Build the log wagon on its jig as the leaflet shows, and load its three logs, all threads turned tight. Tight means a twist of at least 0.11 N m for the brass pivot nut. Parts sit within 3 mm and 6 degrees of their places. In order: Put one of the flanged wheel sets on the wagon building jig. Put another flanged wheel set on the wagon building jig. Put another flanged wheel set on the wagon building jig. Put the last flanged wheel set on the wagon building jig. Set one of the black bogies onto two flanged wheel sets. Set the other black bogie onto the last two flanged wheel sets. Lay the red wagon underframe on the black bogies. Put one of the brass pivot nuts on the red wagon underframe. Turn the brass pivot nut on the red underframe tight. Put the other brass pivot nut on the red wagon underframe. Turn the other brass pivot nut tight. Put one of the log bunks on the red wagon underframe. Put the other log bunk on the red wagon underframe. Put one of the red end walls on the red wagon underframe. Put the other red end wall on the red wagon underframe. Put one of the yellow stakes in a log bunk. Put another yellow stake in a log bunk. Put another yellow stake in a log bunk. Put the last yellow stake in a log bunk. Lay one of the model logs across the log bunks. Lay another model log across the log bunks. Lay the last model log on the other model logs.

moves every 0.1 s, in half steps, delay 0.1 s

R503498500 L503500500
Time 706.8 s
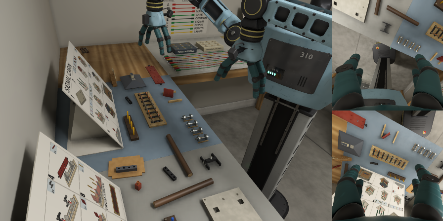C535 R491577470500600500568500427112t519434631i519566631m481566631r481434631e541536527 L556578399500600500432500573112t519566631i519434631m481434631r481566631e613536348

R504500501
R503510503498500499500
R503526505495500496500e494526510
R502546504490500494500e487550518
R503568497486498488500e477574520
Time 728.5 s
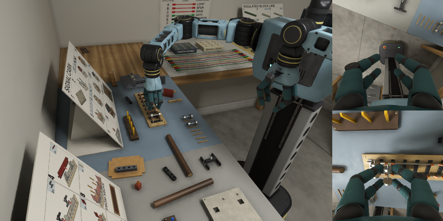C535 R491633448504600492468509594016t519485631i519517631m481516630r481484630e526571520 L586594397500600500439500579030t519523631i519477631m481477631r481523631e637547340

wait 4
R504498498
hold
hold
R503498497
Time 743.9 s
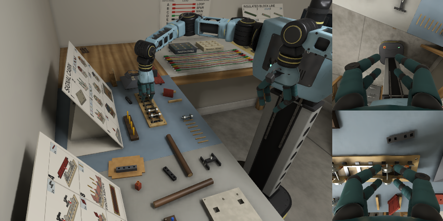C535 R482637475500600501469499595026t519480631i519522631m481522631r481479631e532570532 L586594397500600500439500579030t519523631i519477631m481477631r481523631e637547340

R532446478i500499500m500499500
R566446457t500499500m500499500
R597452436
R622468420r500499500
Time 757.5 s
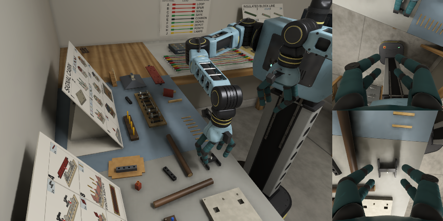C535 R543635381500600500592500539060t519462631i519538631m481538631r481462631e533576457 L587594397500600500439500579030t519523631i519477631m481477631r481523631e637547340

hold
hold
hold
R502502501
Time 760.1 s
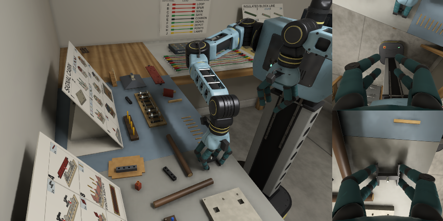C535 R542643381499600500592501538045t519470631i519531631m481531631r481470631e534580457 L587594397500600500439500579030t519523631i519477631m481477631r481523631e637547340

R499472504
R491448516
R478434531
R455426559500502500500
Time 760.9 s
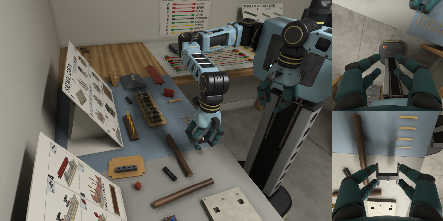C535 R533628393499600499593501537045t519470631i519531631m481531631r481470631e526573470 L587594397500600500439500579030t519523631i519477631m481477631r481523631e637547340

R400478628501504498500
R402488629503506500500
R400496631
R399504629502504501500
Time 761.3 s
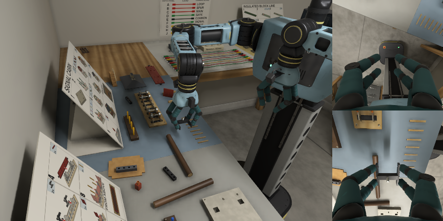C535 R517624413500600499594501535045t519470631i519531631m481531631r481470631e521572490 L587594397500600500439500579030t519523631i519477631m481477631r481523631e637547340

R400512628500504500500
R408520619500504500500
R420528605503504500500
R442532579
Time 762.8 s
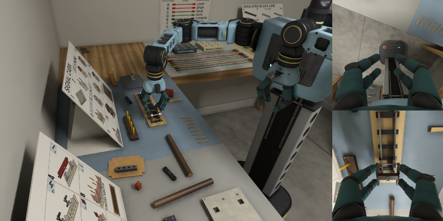C535 R492632444500600500595501532045t519470631i519531631m481531631r481470631e524573514 L586594397500600500439500579030t519523631i519477631m481477631r481523631e637547340

hold
R503498500
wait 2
R503502500
R503506500501500498500
R501510498
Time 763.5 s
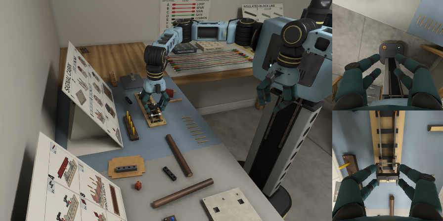C535 R493632444500600500595501532045t519470631i519531631m481531631r481470631e524573514 L586594397500600500439500579030t519523631i519477631m481477631r481523631e637547340

R500512500501498498500
R500512500
R502512501
R503512500
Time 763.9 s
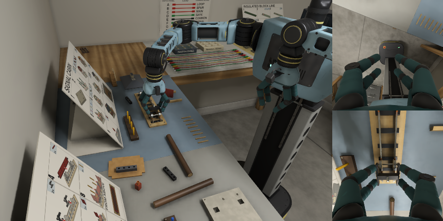C535 R492634443501600500595499532045t519470631i519531631m481531631r481470631e524574513 L586594397500600500439500579030t519523631i519477631m481477631r481523631e637547340

R503512500
R503512500
R503510500
R503508500
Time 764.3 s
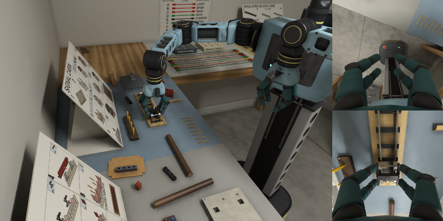C535 R492636443501600500595499532045t519470631i519531631m481531631r481470631e524575513 L587594397500600500439500579030t519523631i519477631m481477631r481523631e637547340

R503506500
R503506500
R503506500
R502498501
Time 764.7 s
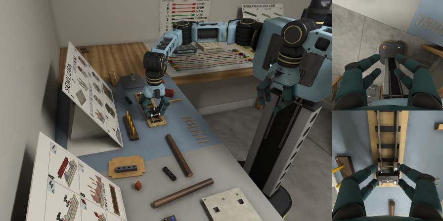C535 R492637443500600500595500532045t519470631i519531631m481531631r481470631e524575513 L587594397500600500439500579030t519523631i519477631m481477631r481523631e637547340

R502498501
hold
hold
hold
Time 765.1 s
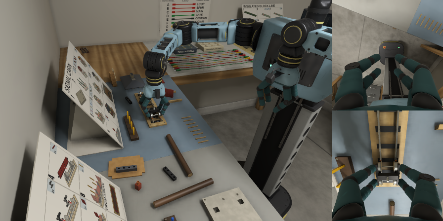C535 R492637443500600500595499532045t519470631i519531631m481531631r481470631e524575513 L586594397500600500439500579030t519523631i519477631m481477631r481523631e637547340

hold
Rt500507499i500487497m500488497r500511498
Rt500502500i500496500m500496500r500503500
Rt500499500i500501500m500501500r500499500
Rt500497500i500504500m500503500r500497500
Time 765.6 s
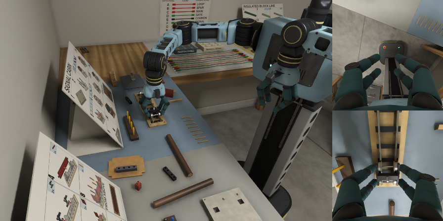C535 R492637443500600500595499532046t519469631i519532631m481531631r481469631e524575513 L587594397500600500439500579030t519523631i519477631m481477631r481523631e637547340

Rt500495500i500505500m500505500r500495500
Rt500494500i500505500m500506500r500494500
Rt500496500i500503500m500504500r500496500
Rm500502500
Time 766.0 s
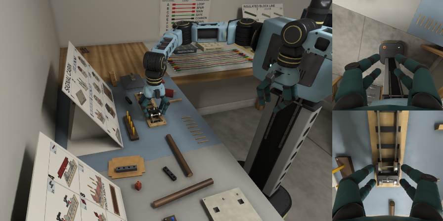C535 R492637443500600500595499532056t519464631i519536631m481536631r481464631e524575513 L586594397500600500439500579030t519523631i519477631m481477631r481523631e637547340

hold
R503496500
R503492500
R503484500
R504472498
R512452492
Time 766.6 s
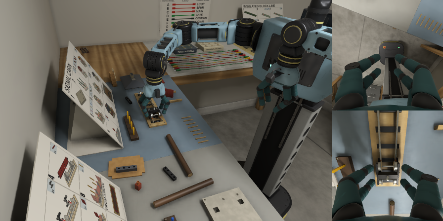C535 R492636443500600500595499532058t519463631i519537631m481537631r481463631e524575513 L586594397500600500439500579030t519523631i519477631m481477631r481523631e637547340

R525438480
R550434461
R567440444
R569454441500500500500
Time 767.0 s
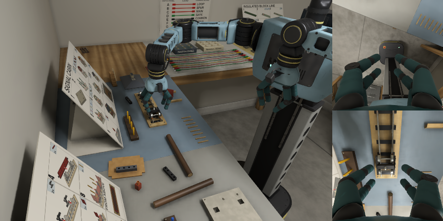C535 R495628441500600500595500532058t519463631i519537631m481537631r481463631e523573512 L586594397500600500439500579030t519523631i519477631m481477631r481523631e637547340

R559470450
R539484470
hold
R508498497
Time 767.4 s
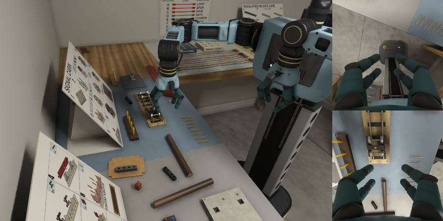C535 R505622432500600500595500532058t519463631i519537631m481537631r481463631e522571507 L587594397500600500439500579030t519523631i519477631m481477631r481523631e637547340

hold
hold
hold
B500498495
B501494483
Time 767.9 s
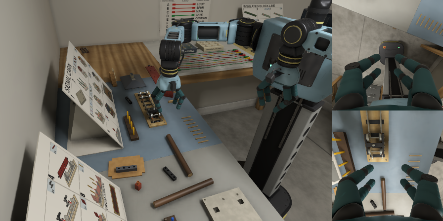C535 R506622432500600500595500532058t519463631i519537631m481537631r481463631e522571507 L587594397500600500439500579030t519523631i519477631m481477631r481523631e637547340

B502488467
B503483452
B503479440
B504476432
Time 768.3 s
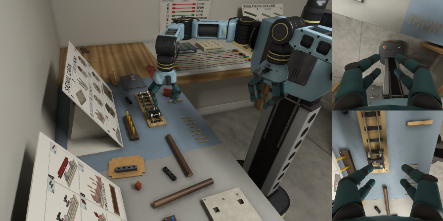C535 R500622450500600500598500522058t519463631i519537631m481537631r481463631e525571526 L576594407500600500448500586030t519523631i519477631m481477631r481523631e616547346

B504475429
B504475431
B503478438
B502482450
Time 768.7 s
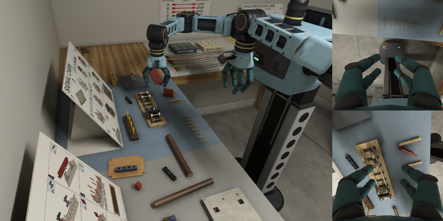C535 R494622482500600500600500504058t519463631i519537631m481537631r481463631e531571549 L561594426500600500464500593030t519523631i519477631m481477631r481523631e594547357

B502487464
B501493480
B503498490
B511499487
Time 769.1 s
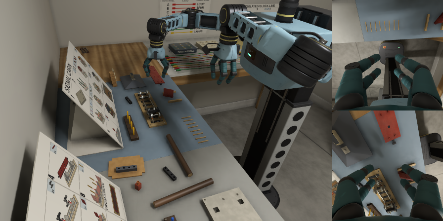C535 R493622503500600500600500493058t519463631i519537631m481537631r481463631e537571565 L554594440500600500475500597030t519523631i519477631m481477631r481523631e579547367

B523498475
B533496462
B542494452
B548492444
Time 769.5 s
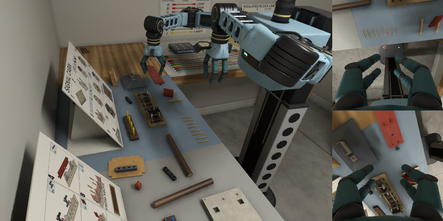C535 R488621510500600500599500486058t519463631i519537631m481537631r481463631e535572569 L545594442500600500482500598030t519523631i519477631m481477631r481523631e563547369

B552491440
B553491438
B551492440
B547493445
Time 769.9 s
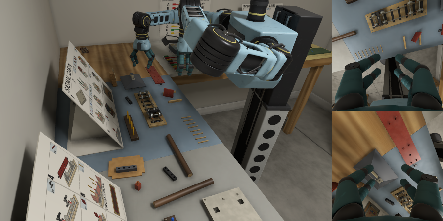C535 R474622532500600500595500470058t519463631i519537631m481537631r481463631e532572583 L518594456500600500499500600030t519523631i519477631m481477631r481523631e525547381

B540494453
B531495463
B520497476
B510499489
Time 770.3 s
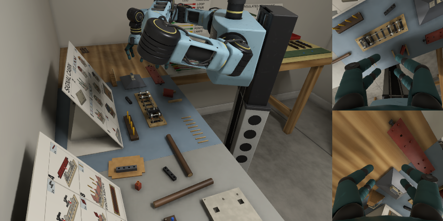C535 R465622554501600500590499456058t519463631i519537631m481537631r481463631e531571595 L498594472501600500514500599030t519523631i519477631m481477631r481523631e492547396

hold
hold
hold
hold
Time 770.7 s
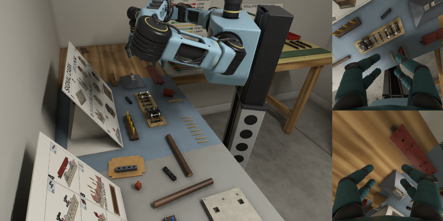C535 R466621555500600500589500455058t519463631i519537631m481537631r481463631e530571595 L497594473500600500515500599030t519523631i519477631m481477631r481523631e491547397

hold
hold
hold
hold
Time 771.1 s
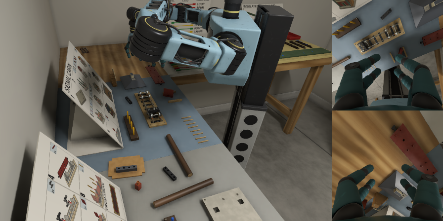C535 R465622555500600500589500455058t519463631i519537631m481537631r481463631e530572595 L496594473500600500515500599030t519523631i519477631m481477631r481523631e491547397

hold
hold
L492508485500496500500t500505500i500495500m500495500r500505500
L479520469500486500500t500515500i500485500m500485500r500515500
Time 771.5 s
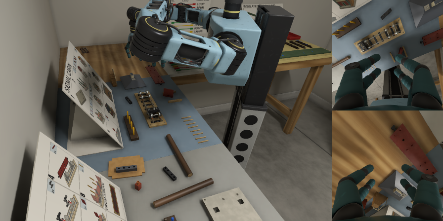C535 R465622555500600500589500455058t519463631i519537631m481537631r481463631e530571595 L497594473500600500515500599030t519523631i519477631m481477631r481523631e491547397

L465534446500462500500
L452546427502434501500
L445552410502406501500
L446556400502386501500
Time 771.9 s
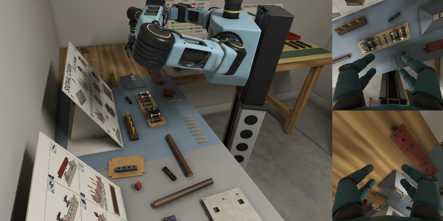C535 R465622555500600500589500455058t519463631i519537631m481537631r481463631e530571595 L492599466501600500498500600057t519537631i519464631m481464631r481536631e493550390

L450556393502374501500
L455554390499370502500
L459552388499370502500e571530424
L462550385499370502500e574526432
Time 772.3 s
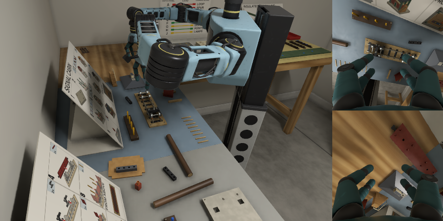C535 R465622555500600500589500455058t519463631i519537631m481537631r481463631e530571595 L483608450500600502437498578059t519538631i519463631m481462631r481538631e503557375

L466548383499368504500
L470546382497368503500
L474544380497368503500
L476542378497368503500
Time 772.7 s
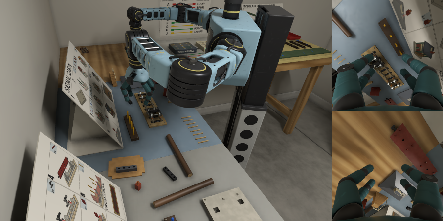C535 R465622555500600500589500455058t519463631i519537631m481537631r481463631e530572595 L477616431498600501401498516059t519538631i519462631m481462631r481538631e515561364

L477540377497368503500
L480538377496368502500
L481536375496368502500
L483534376496372502500
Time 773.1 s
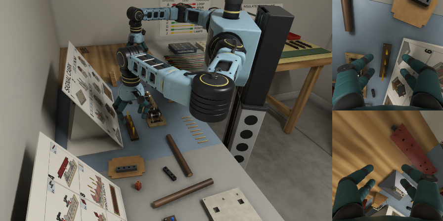C535 R465622555500600500589500455058t519463631i519537631m481537631r481463631e530572595 L472623409497600499421497439059t519538631i519462631m481462631r481538631e530567357

L485528386496382502500
L487524399497396500500
L487520412497414500500
L483518419497434500500
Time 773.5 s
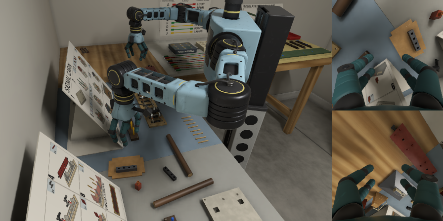C535 R465622555500600500589500455058t519463631i519537631m481537631r481463631e530572595 L470628393499600496467496406059t519538631i519462631m481462631r481538631e536568355

L479516424497456500500
L473514427497474500500
L463512433
L449508443
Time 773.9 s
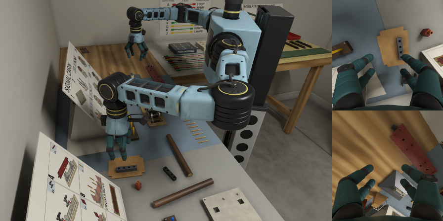C535 R465622555500600500589500455058t519463631i519537631m481537631r481463631e530572595 L466631380500600496498496400059t519538631i519462631m481462631r481538631e537568355

L436504461
L427502474e439492519
Re497496500 L422500483e431488525
L422500483
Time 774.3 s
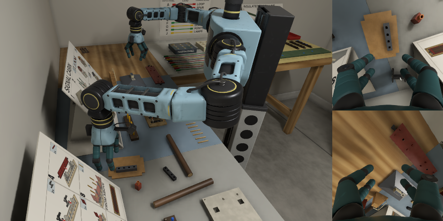C535 R465622555500600500589500455058t519463631i519537631m481537631r481463631e530572595 L457632372501600495500495400059t519538631i519462631m481462631r481538631e530568357

L426502473
L436506461
L453510454
L469512457
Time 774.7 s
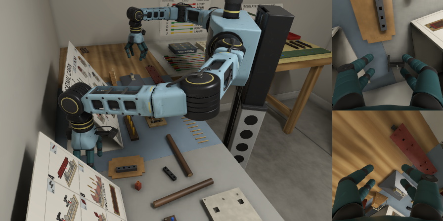C535 R465622555500600500589500455058t519463631i519537631m481537631r481463631e530571595 L445633368501600495500495400059t519538631i519462631m481462631r481538631e520566361

L484508470499500504500
hold
hold
hold
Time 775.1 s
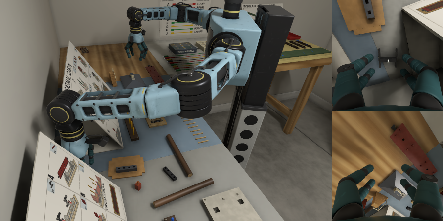C535 R465622554500600500589500455058t519463631i519537631m481537631r481463631e530571595 L440635362500600495500495400059t519538631i519462631m481462631r481538631e516567363

hold
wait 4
L503506503
L502516501
L502528501497502500500
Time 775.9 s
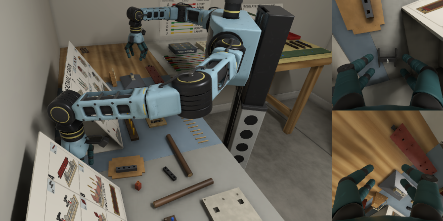C535 R465622555500600500589500455058t519463631i519537631m481537631r481463631e530571595 L440635362500600495500495400059t519538631i519462631m481462631r481538631e517567363

L503534500
L503534500
L503528500
L502516501
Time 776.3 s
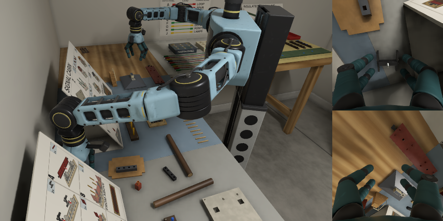C535 R465622555500600500589500455058t519463631i519537631m481537631r481463631e530571595 L440640362500600494499494400059t519538631i519462631m481462631r481538631e516568363

hold
L503502503
Lt500495500i500505500m500505500r500495500
hold
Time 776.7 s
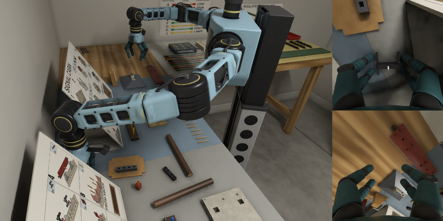C535 R465622555500600500589500455058t519463631i519537631m481537631r481463631e530571595 L440643362500600494499494400059t519538631i519463631m481462631r481538631e515569364

Lt500495500i500505500m500505500r500495500
Lt500495500i500505500m500505500r500495500
Lt500495500i500505500m500505500r500495500
Lt500495500i500505500m500505500r500495500
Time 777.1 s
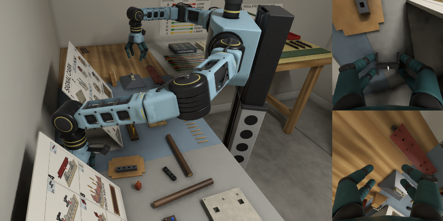C535 R465622555500600500589500455058t519463631i519537631m481537631r481463631e530571595 L440643362500600494499494400049t519532631i519467631m481467631r481532631e515569364

Lt500498499m500504499r500496499
Lt500494499i500511498m500511498r500490498
Lt500490498i500517496m500517496r500484496
Lt500489498i500518496m500518496r500483496
hold
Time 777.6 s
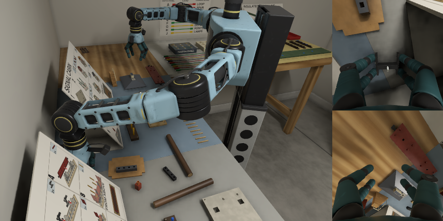C535 R465622555500600500589500455058t519463631i519537631m481537631r481463631e530571595 L440643362500600494499494400045t519530631i519469631m481469631r481530631e515569364

hold
L502488504
L505478512
L513468527
L526464544
L542462547
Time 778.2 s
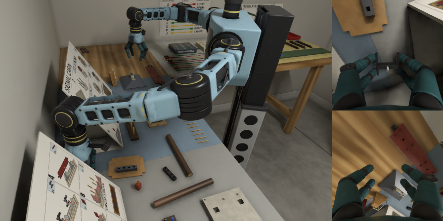C535 R465622554500600500589500455058t519463631i519537631m481537631r481463631e530571595 L441640364499600494499494400045t519530631i519469631m481469631r481530631e516568363

L557464544
L568466532
L573466523501500498500
L578466514
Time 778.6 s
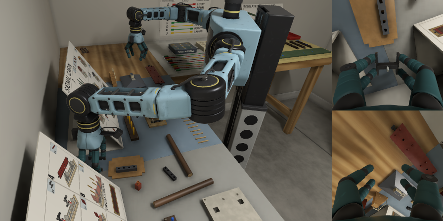C535 R465622555500600500589500455058t519463631i519537631m481537631r481463631e530571595 L450634371499600493499493400045t519530631i519469631m481469631r481530631e524567359

L577466509501504498500
L577466511501510498500
L572464517501516498500
L558466537501520498500
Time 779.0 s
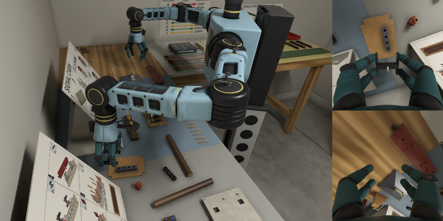C535 R465622555500600500589500455058t519463631i519537631m481537631r481463631e530571595 L462629372498600494496494400045t519530631i519469631m481469631r481530631e535568355

L542468555500524497500
L528474575500528497500
L518478589500532497500
L512482608501536498500
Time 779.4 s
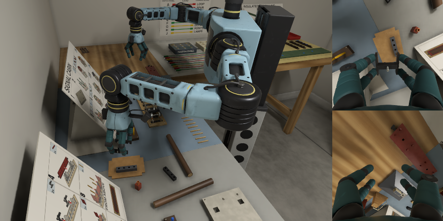C535 R465622555500600500589500455058t519463631i519537631m481537631r481463631e530571595 L468624381498600493483493402045t519530631i519469631m481469631r481530631e540568354

L509484627501542498500
L510488644501546498500
Re497500500 L510490657501550498500e410480531
L513494665501554498500e398478541
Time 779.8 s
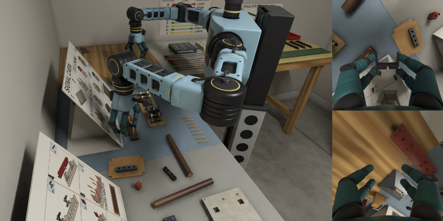C535 R465622555500600500589500455058t519463631i519537631m481537631r481463631e530571595 L469622401497600494461493408045t519530631i519469631m481469631r481530631e532567356

L515496666501554498500e390474553
Re498504499 L519502665501554498500e387472569
L521504666503554500500e388474580
L523508666503554500500
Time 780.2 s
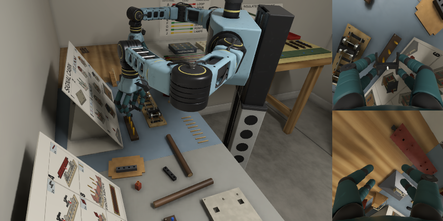C535 R465622555500600500589500455058t519463631i519537631m481537631r481463631e530571595 L471622428497600494436493424045t519530631i519469631m481469631r481530631e515563364

L526510665503554500500
L530516661503554500500
L532520655503552500500
L531524641503548500500
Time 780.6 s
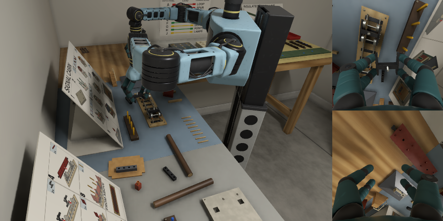C535 R465622555500600500589500455058t519463631i519537631m481537631r481463631e530571595 L475623454495600496416494446045t519530631i519469631m481469631r481530631e498560380

L532526625503540500500
L527526603503530500500
L523526581503520500500
L517524554
